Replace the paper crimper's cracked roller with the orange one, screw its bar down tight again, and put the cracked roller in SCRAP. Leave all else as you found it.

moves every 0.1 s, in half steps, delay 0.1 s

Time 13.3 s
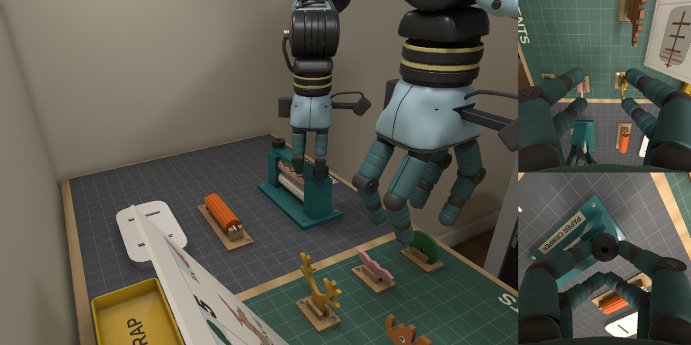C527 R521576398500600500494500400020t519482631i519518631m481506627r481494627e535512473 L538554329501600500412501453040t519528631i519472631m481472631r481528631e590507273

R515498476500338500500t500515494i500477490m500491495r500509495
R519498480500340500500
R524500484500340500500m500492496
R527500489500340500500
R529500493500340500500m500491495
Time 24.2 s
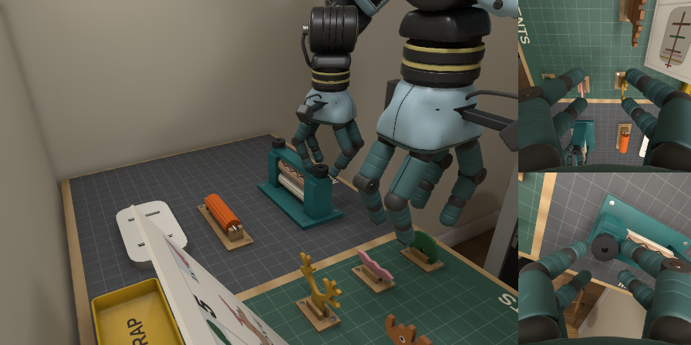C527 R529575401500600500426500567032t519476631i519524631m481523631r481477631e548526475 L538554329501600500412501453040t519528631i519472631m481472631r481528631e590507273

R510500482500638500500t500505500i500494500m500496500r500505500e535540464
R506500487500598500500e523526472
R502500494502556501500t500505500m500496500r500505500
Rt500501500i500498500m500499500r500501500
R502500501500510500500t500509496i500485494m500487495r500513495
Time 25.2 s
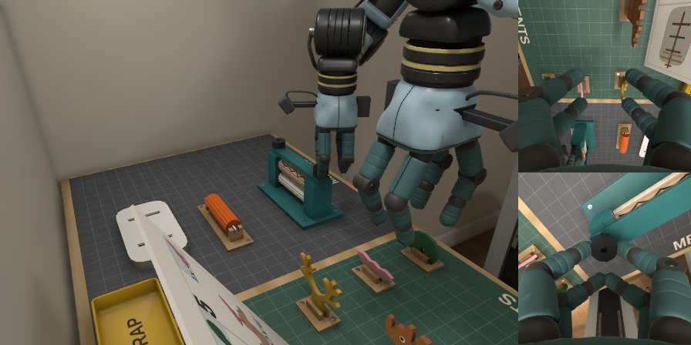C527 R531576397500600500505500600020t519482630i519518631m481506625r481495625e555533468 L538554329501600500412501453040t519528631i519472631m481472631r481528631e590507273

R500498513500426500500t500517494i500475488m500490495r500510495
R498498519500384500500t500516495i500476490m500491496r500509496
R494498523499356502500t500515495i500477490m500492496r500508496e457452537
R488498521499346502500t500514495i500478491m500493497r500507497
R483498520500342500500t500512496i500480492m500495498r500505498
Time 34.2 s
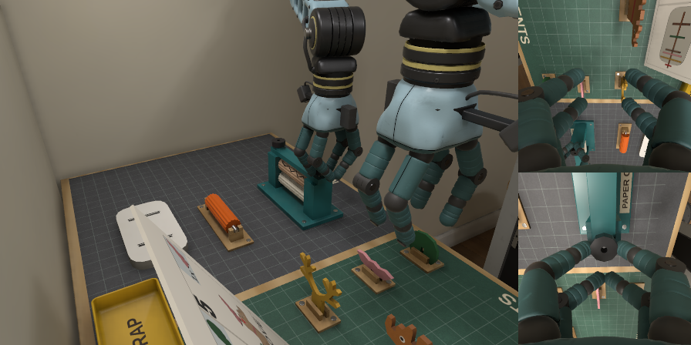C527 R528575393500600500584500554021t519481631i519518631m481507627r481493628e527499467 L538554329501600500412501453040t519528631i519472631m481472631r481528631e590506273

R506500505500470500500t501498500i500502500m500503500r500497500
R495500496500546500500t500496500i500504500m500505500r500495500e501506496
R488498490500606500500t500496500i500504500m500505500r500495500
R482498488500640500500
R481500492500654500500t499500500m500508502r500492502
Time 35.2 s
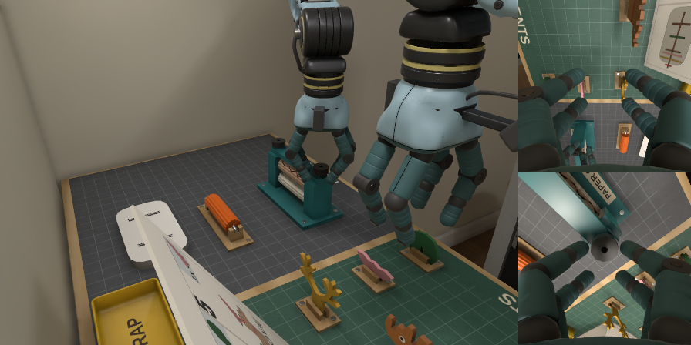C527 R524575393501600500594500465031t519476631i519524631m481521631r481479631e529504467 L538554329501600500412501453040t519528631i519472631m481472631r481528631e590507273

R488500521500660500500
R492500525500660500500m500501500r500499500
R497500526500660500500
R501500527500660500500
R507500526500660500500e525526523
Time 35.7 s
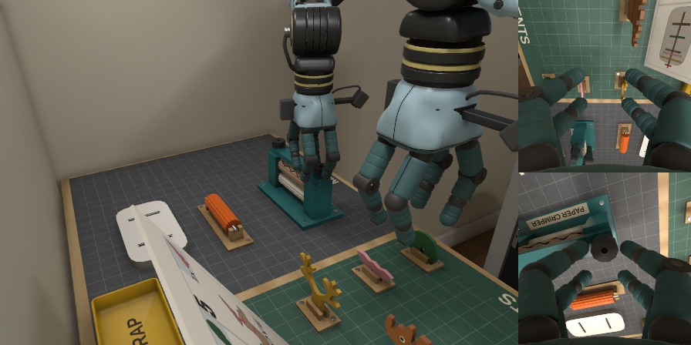C527 R521575397500600500511500401031t518476631i519524631m481523631r481477631e533509472 L538554329501600500412501453040t519528631i519472631m481472631r481528631e590506273

R512500526500660500500
R516500521500660500500
R522500518500660500500
R524500512500660500500
R526498509500662500500
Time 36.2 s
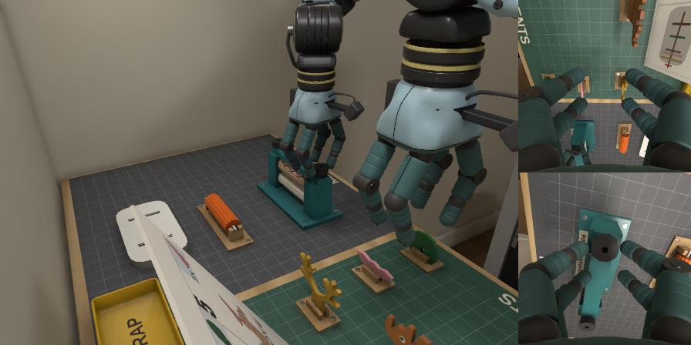C527 R523575401500600500417500445031t518476631i519524631m481523631r481477631e539515476 L538554329501600500412501453040t519528631i519472631m481472631r481528631e590507273

R527498502500662500500e533538498
R528500497500660500500e533538491
R524500494500638500500t500505500i500495500m500496500r500505500e529534487
R515500494500598500500
R506500499500530500500t500505500i500495500m500496500r500505500
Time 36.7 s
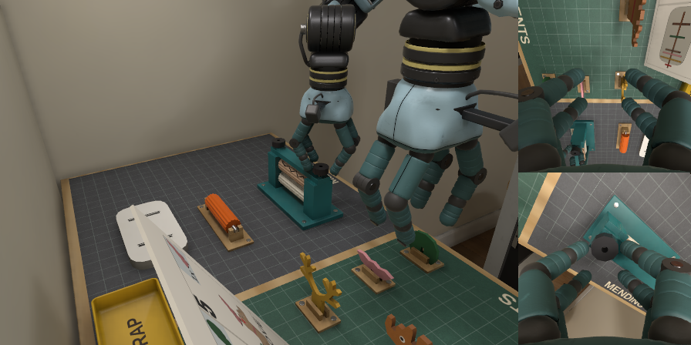C527 R528575401500600500412500548029t518477631i519523631m481523631r481477631e546523476 L538554329501600500412501453040t519528631i519472631m481472631r481528631e590507273

R495500506500452500500t500501500i500499500m500499500r500501500
R485500509502392501500t500509497i500486495m500487496r500513495
R480498509502360501500t500517492i500473488m500476489r500525488
R476498504500346500500t500520491i500470485m500473487r500527486
R477498499500342500500t500517493i500474488m500485492r500515492e462456499
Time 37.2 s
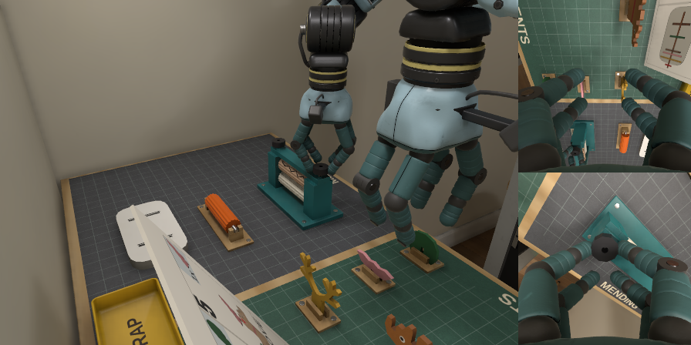C527 R527575402500600500403500523020t519482631i519519631m481510628r481491627e544521476 L538554329501600500412501453040t519528631i519472631m481472631r481528631e590507273

R477498494500340500500t500516494i500475489m500490495r500510495e461456494
R479498488500340500500t500514495i500477491m500492497r500508497
R483498483500340500500t500513496i500479492m500494498r500506498
R488498480500340500500t500512496i500480492m500495498r500505498
R492498478500340500500t500511496i500482493m500496498r500504498
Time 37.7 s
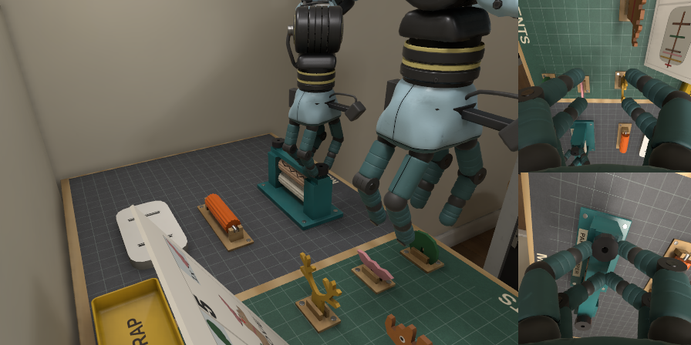C527 R522575400500600500434500425020t519482630i519519631m481507627r481495626e537513475 L538554329501600500412500453040t519528631i519472631m481472631r481528631e590507273

R499498476500340500500t500510497i500485495m500498500r500502500
R505498475500340500500t500509497i500486495m500499500r500500501
R509498476500338500500t500508498i500487496m500500501r500499501e473468473
R515498479500338500500t500507498i500489496m500501500r500499500
R520498483500340500500i500490497m500502500r500498500
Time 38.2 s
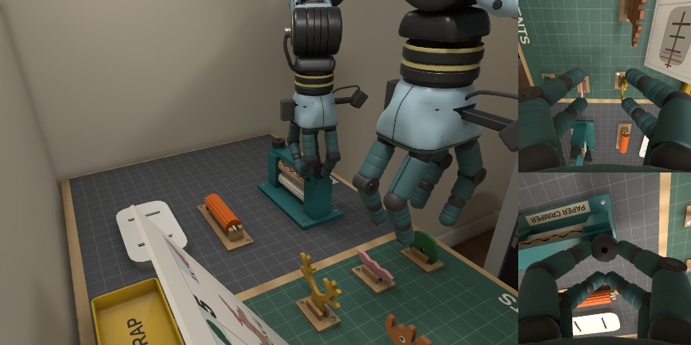C527 R521575395500600500537500407021t519482631i519519631m481508628r481493628e532508470 L538554329501600500412501453040t519528631i519472631m481472631r481528631e590506273

R524498486500340500500t500506499i500492498m500504501r500497501
R526498490500340500500r500496501
R527498496500340500500m500502501r500498501
R527500502500340500500t500506498
R526500509500340500500i500493498m500502501r500498501e487466497
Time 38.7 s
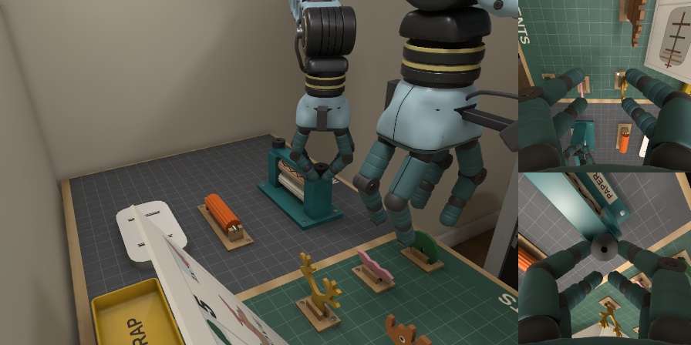C527 R525575392500600500600500491021t519481632i519519631m481511629r481490629e528502467 L538554329501600500412501453040t519528631i519472631m481472631r481528631e591506273

R525500513500340500500t500505499i500494499m500503501
R520490514500366500500t500504499r500497501
R514476511500414500500i500494498r500498500
R506470508500456500500
Ri500494498m500501500r500499500
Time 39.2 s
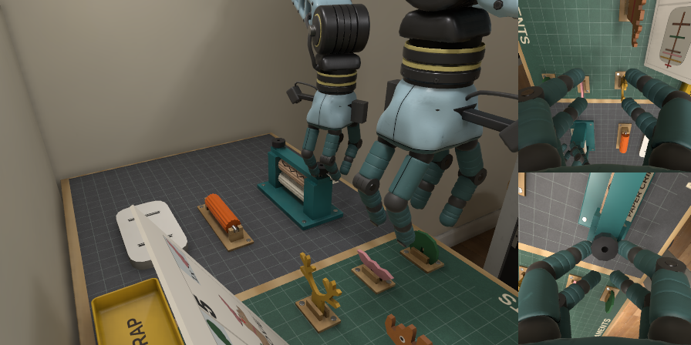C527 R529574394500600500563500577022t519481631i519519632m481514630r481487630e526496467 L538554329501600500412501453040t519528631i519472631m481472631r481528631e591506273

hold
R502494501t500505498i500492497m500498499r500502499
Rt500506498i500491497m500497499r500503499
Rt500507498i500490497m500496499r500504499
Rt500508497i500487495m500495498r500505498
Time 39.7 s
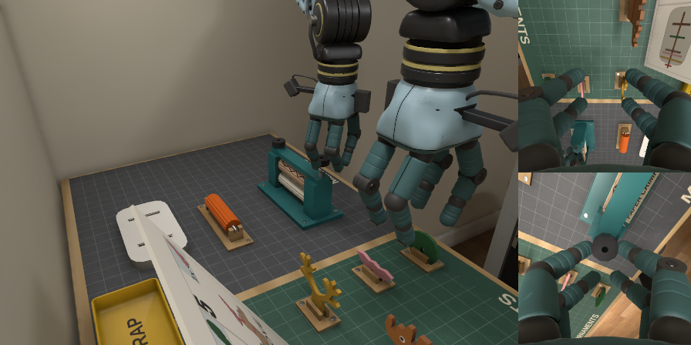C527 R530571394500600500557500582021t519482631i519519631m481513629r481488629e526494468 L538554329501600500412501453040t519528631i519472631m481472631r481528631e591506273

Ri500487496
R502500501i500488496m500498499r500502499
R502502501t500506498i500489496r500500501
hold
Rt500507498i500488496
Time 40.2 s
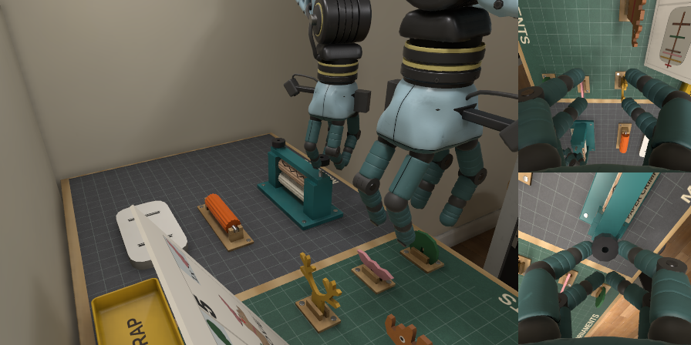C527 R530571394500600500557500582021t519482631i519519631m481509628r481492627e526494468 L538554329501600500412501453040t519528631i519472631m481472631r481528631e591506273

hold
hold
R479484506500550500500i500490497m500501501
R452472517500600500500t500506499m500502501r500499500
R416472539500638500500
R385482561500654500500
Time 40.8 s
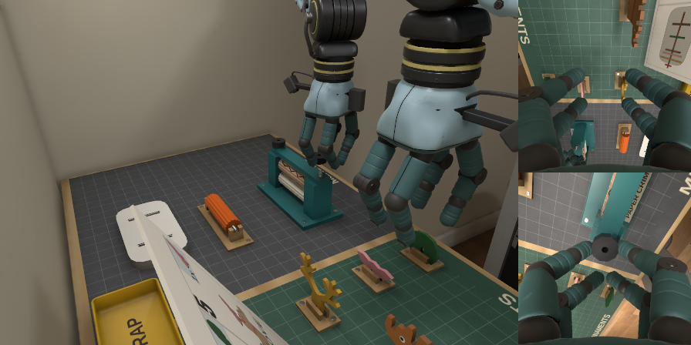C527 R527569395500600500573500568021t519482631i519519631m481510628r481492628e526494469 L538554329501600500412501453040t519528631i519472631m481472631r481528631e591506273

R367492577500660500500t500505499i500492498m500502501r500498501e516494547
R359498589500662500500t500504499i501494498m500504501r500496501
R356498596500662500500t500503499i501495499r500495502
R357500600502660501500m500504501
R365516604502660501500i501496499m500503501r500497501
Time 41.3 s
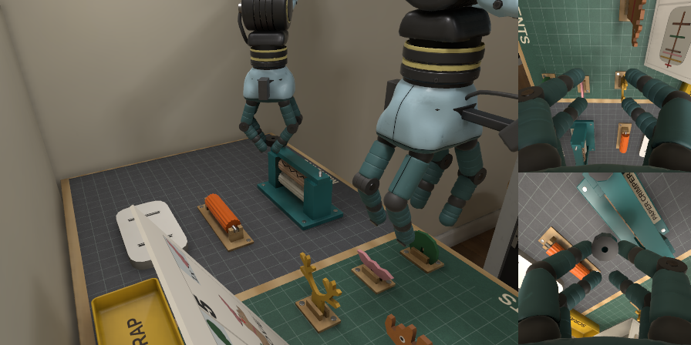C527 R502567409501600500595499468022t519481632i519520631m481513629r481488629e529494478 L538554329501600500412501453040t519528631i519472631m481472631r481528631e590507273

R376536603502662501500t500504499i501493498m500501501r500500499e504514501
R402572590500662503500i501492498m500498500r500502499e501530486
R428602575500662503500t500505498i501491497m500497499r500503499e504540477
R460624558502660501500i501491497
R486630543502652501500i501492497
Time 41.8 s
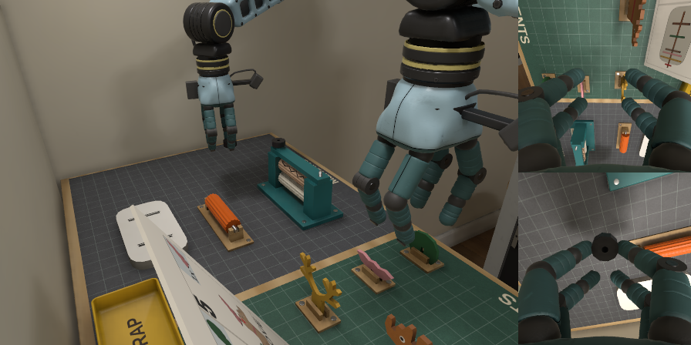C527 R478576428501600500513499401022t519482631i519520631m481514630r481487629e531498478 L538554329500600500412500453040t519528631i519472631m481472631r481528631e591506273

R500612526503614503500i501491497
R505586512502568504500t500507498i501489497m500497499r500503499
R505554504t500508498i501488496m500496498r500504498
R504532501t500506498i501490497m500497499r500503499
R503516500t500502499i500497499m500501500r500499500
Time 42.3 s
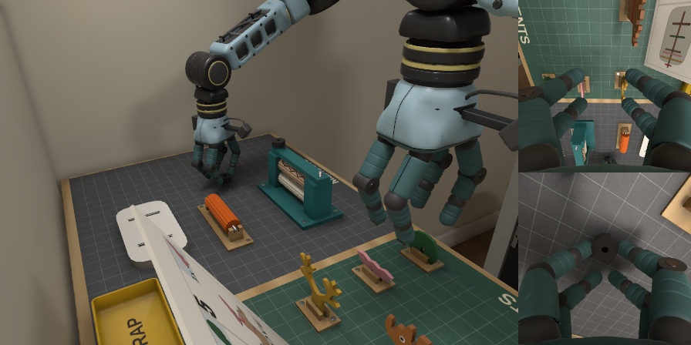C527 R476597433501600500444500417021t519482631i519519631m481511628r481490629e532507473 L538554329500600500412500453040t519528631i519472631m481472631r481528631e591506273

Rt500499500i500501500m500504501r500496501
R503504500500500500500t500497500i500503500m500506501r500494501
Rt500495500i500505500m500507501r500493501
Rt500493500i500507500m500510502r500489502
Rt500495500m500509502r500490502
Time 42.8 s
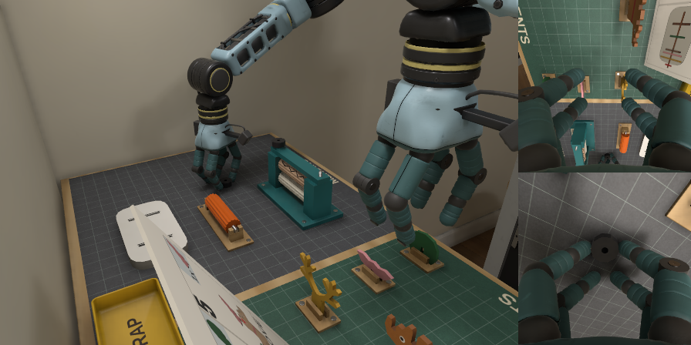C527 R476599433500600500443500418026t519479631i519521631m481515629r481486629e533509471 L538554329501600500412500453040t519528631i519472631m481472631r481528631e591507273

Ri500506500r500492501
R502498501i500505500m500504501r500495501
R502494501
R502476501i500502500m500502500
R503452503500508500500t500501500i500497500
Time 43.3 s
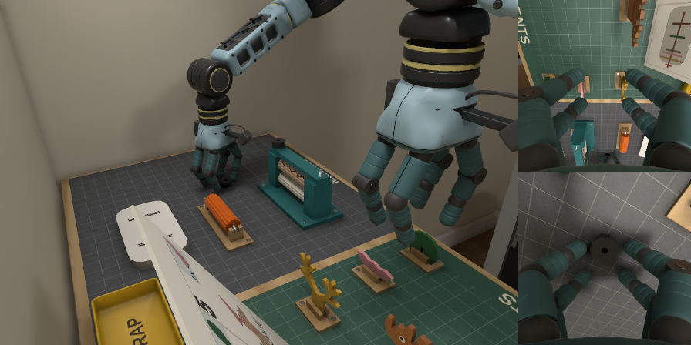C527 R476599433500600500443500418038t519474631i519528631m481524631r481476631e533509471 L538554329501600500412501453040t519528631i519472631m481472631r481528631e590507273

R508426506500548500500
R514408511500592500500e505462551
R521398512500628500500i500498500e508458556
R531396510500646500500
R550400505498654499500
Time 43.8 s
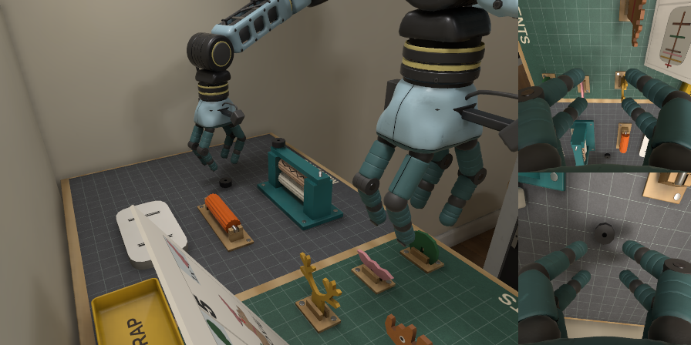C527 R478586434500600500416500445034t519475631i519526631m481525631r481476631e533503480 L538554329501600500412501453040t519528631i519472631m481472631r481528631e591507273

R572410500498656499500
R596430497498656499500
R614450491501656498500e539488556
R624470485500656497500e538496545
R623484480500656497500e535502536
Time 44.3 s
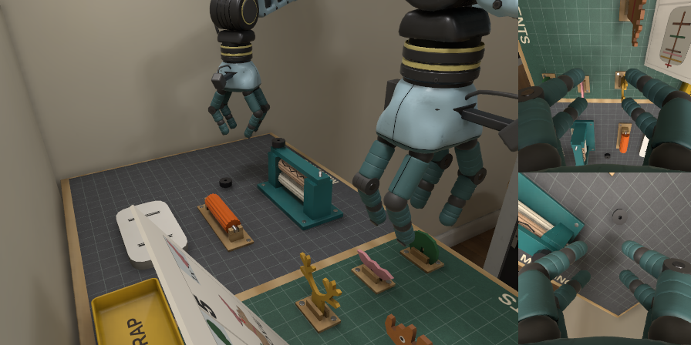C527 R492569434499600500411499546034t519475631i519525631m481525631r481476631e540498492 L538554329501600500412501453040t519528631i519472631m481472631r481528631e590507273

R613494477498656499500
R596498475498650499500
R565500481498610499500
R535500490500564497500
R514500496
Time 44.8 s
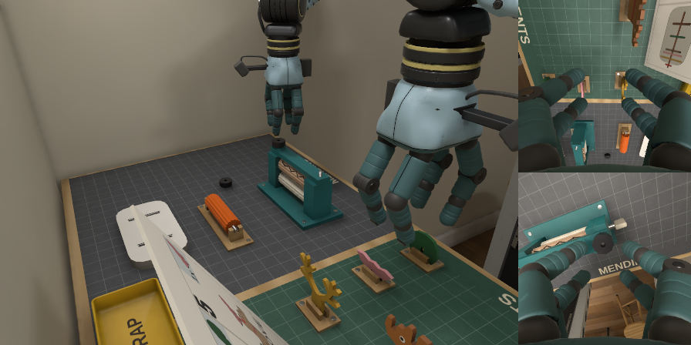C527 R512567430499600500491500600034t519475631i519525631m481525631r481476631e546500498 L538554329501600500412501453040t519528631i519472631m481472631r481528631e590507273

hold
hold
hold
R503518500500508500500
R503536497500514500500
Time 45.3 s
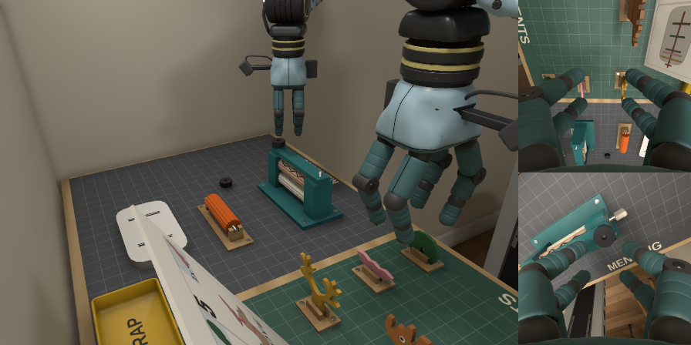C527 R514567429500600500503500600034t519475631i519525631m481525631r481476631e546500498 L538554329501600500412501453040t519528631i519472631m481472631r481528631e590507273

R501544498500514500500
R501542498
R503530500
R503520500
hold
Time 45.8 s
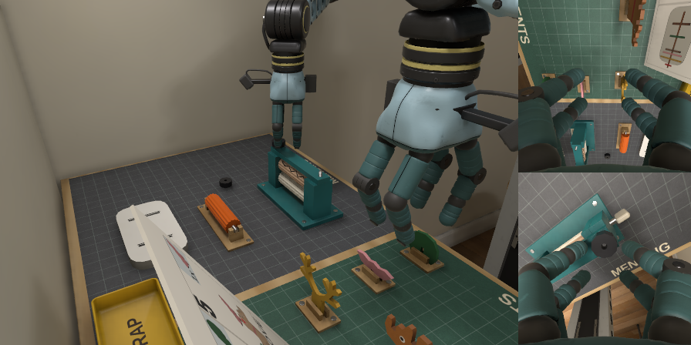C527 R514575429500600500510500600034t519475631i519525631m481525631r481476631e546503496 L538554329501600500412501453040t519528631i519472631m481472631r481528631e590507273

R502506501t500505500i500495500m500495500r500505500
hold
Rt500505500i500495500r500505500
Rt500505500i500495500m500496500r500505500
Rt500500501i500495500m500496500r500505500
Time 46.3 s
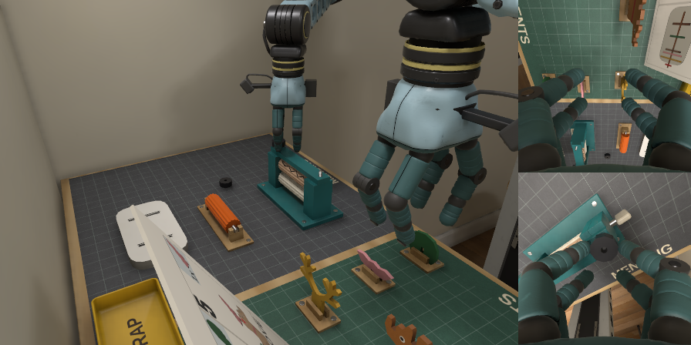C527 R514576429500600500510500600025t519479631i519521631m481521631r481480631e546504496 L538554329501600500412501453040t519528631i519472631m481472631r481528631e590507273

Rt500499500i500501500m500496500
Rt500512495i500482493m500484494r500517493
Rt500524489i500466482m500469483r500531482
R502498501500492500500t500529485i500460475m500465476r500535475
R501498508500452500500t500526487i500463477m500476484r500524483
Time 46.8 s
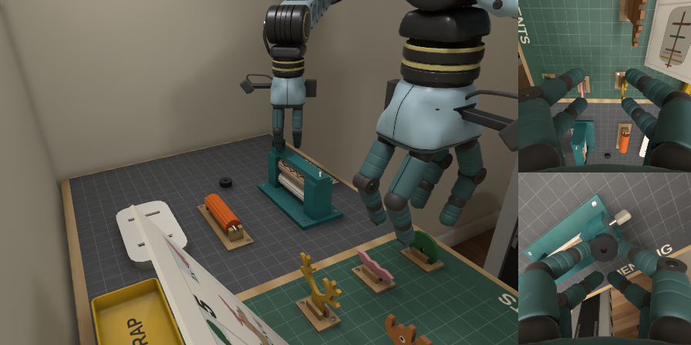C527 R514576429500600500510500600020t519481630i519518631m481507627r481495627e547504496 L538554329501600500412501453040t519528631i519472631m481472631r481528631e590507273

R500498516500404500500t500525488i500464478m500478485r500522485e498480509
R496498523499368502500t500524489i500465480m500479487r500521487e498474512
R491498524499350502500r500520487e497474510
R486498520499344502500t500523490i500466481m500480488e496478507
R483496517500340500500r500519488e493480502
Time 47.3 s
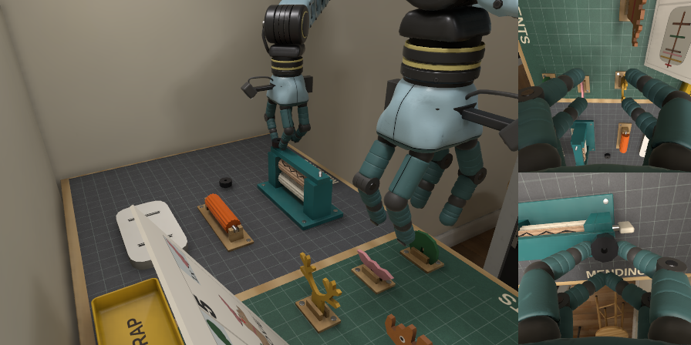C527 R513576432500600500451500587019t519482630i519518631m481506626r481496626e546501498 L538554329501600500412500453040t519528631i519472631m481472631r481528631e590507273

R480498512500340500500i500467482m500481488e488484495
R478498508500338500500t500522490e487484494
R476498501500340500500
R477498496499340502500t500521491i500468483m500482489r500518489
R479498491499340502500
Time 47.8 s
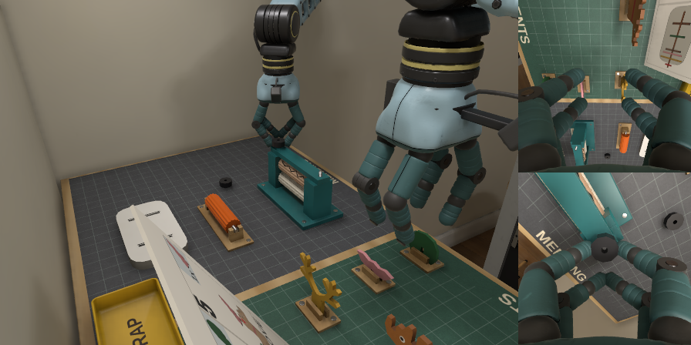C527 R509576434500600500400500497019t519482630i519518631m481506626r481496626e545497497 L538554329501600500412501453040t519528631i519472631m481472631r481528631e590506273

R482498485500338500500
R485498480502338501500e475488480
R489498478502338501500
R496498476500340500500m500482490r500517490
R500498474500340500500
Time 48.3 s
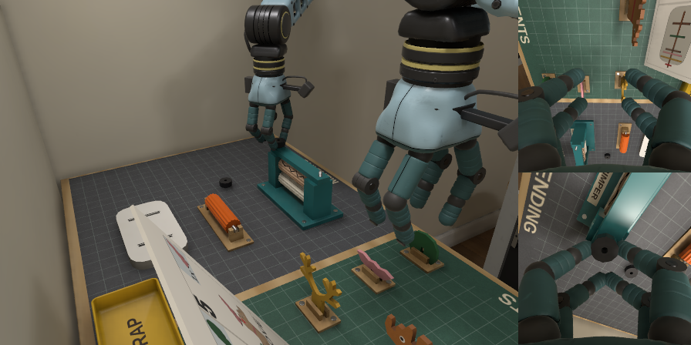C527 R504576432500600500458500409019t519482630i519518631m481506626r481496626e541496494 L538554329501600500412501453040t519528631i519472631m481472631r481528631e590506273

R508498475500340500500
R512498476500338500500m500483490
R518498478500338500500e483486483
R522498482500340500500t499520492i500469484
R526498488500340500500
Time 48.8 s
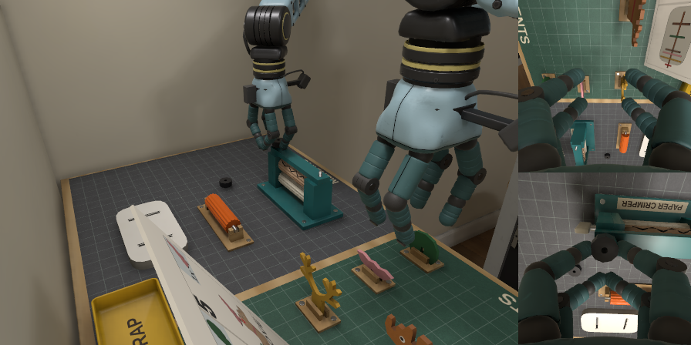C527 R505576427500600500562500421019t519482630i519518631m481506627r481496626e537494491 L538554329501600500412501453040t519528631i519472631m481472631r481528631e591506273

R526498493500340500500
R528498500500340500500
R527498505500340500500e499482507
R526498509500340500500i500470485m500484491r500516491e499480507
R525498513500346500500t500515494i500477489m500488493r500512493e501480508
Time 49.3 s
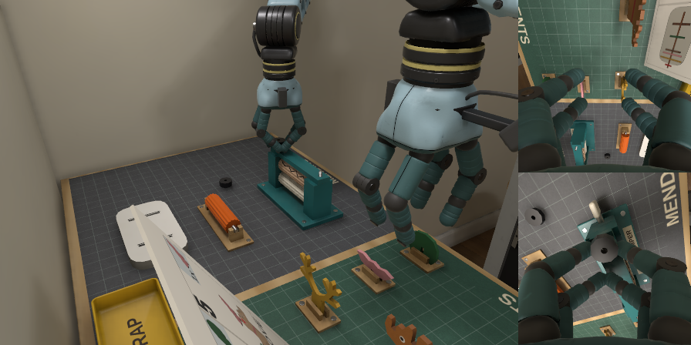C527 R510576425500600500598500519019t518482630i519518631m481506627r481496626e536492491 L538554329501600500412501453040t519528631i519472631m481472631r481528631e591506273

R518498512500382500500t500505498i500492497m500496498r500504498
Rt500499500i500501500m500501500r500499500
R500498500500510500500t500497500i500503500m500503500r500497500
R491498492500580500500t500496500i500504500m500504500r500496500
R483498489500628500500
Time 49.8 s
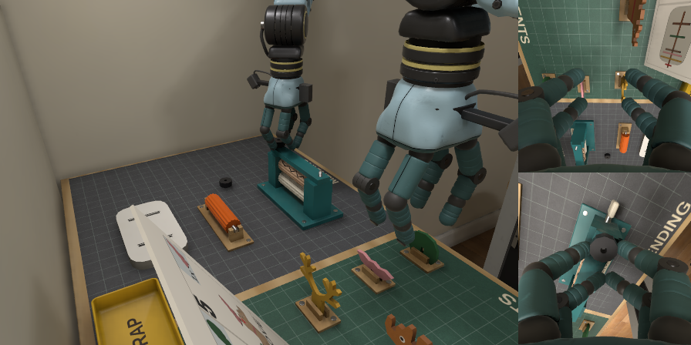C527 R513576427500600500564500577024t518479631i519520631m481508627r481493627e537489492 L538554329501600500412501453040t519528631i519472631m481472631r481528631e590507273

R480500489500650500500i500502500
R477500494500656500500t500501500m500507502r500491502e496514489
R477500499500658500500t500501500m500509503r500489503e498510493
R478498505500660500500t500500501m500510503r500489503
R480498512500660500500m500508502r500492502
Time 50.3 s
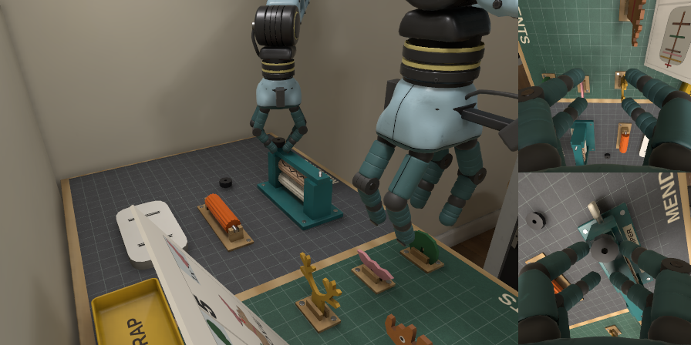C527 R508576425500600500600500492029t518477630i519523631m481515628r481485628e536492490 L538554329501600500412500453040t519528631i519472631m481472631r481528631e590507273

R482498516500660500500
R485500521500660500500m500503501r500497501
R489500522500660500500i500501500r500498501e511506512
R495500525500660500500
R500498526500660500500
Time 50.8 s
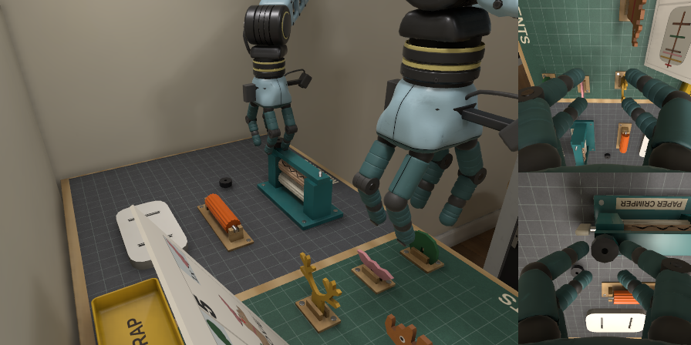C527 R505576428500600500538500408030t518477631i519523631m481523631r481477631e538495492 L538554329501600500412501453040t519528631i519472631m481472631r481528631e590507273

R505498525500660500500
R512500523500660500500
R515500523500662500500
R522500518500660500500e518508515
R524500515500660500500e517506514
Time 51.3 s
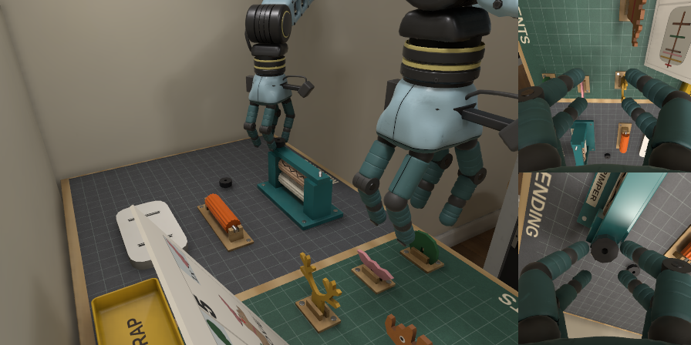C527 R505576432500600500435500424031t518477631i519524631m481523631r481477631e542496495 L538554329501600500412501453040t519528631i519472631m481472631r481528631e590507273

R526498509500660500500e514504511
R527498505500660500500
R527498496500660500500
R526500490500660500500
R523500485500662500500
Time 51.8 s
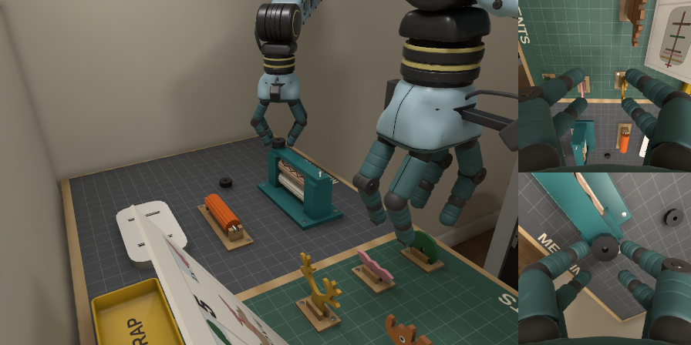C527 R510576434500600500403500523031t518477631i519524631m481523631r481477631e545498498 L538554329501600500412501453040t519528631i519472631m481472631r481528631e590507273

R520500483500662500500e502518494
R515498479500660500500e500520490
R511498478500654500500t500506499i500496500m500495500r500505500e497518487
R507498482500618500500
R505500488500576500500t500505500i500496500
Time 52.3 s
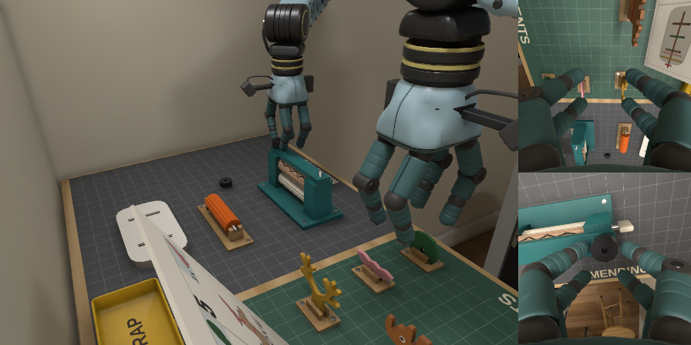C527 R513576431500600500476500597029t518478631i519523631m481523631r481477631e546502497 L538554329501600500412500453040t519528631i519472631m481472631r481528631e590506273

R502500494500540500500t500499500i500496500m500497500r500503500
Rt501509497i500486496m500487496r500513496
R502500501t501518492i500473488m500474488r500526488
Rt500523489i500468483m500470483r500530483
Rt500518493i500475488m500485492r500515492
